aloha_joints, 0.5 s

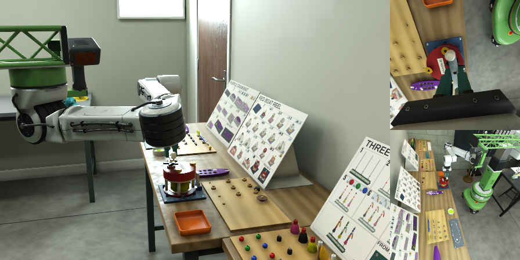R joints 50 93 -80 137 100 -94 4, 709 65 150, 0 0 -100, -99 10 0, 17. Torso joints 315. Base. Camera 372 -1070 564, 34 90 -27, 94 -35 -1
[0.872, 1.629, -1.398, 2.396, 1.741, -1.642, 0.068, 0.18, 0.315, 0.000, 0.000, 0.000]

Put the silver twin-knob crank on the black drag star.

[0.872, 1.611, -1.423, 2.399, 1.711, -1.638, 0.046, 0.00, 0.315, 0.000, 0.000, 0.000]
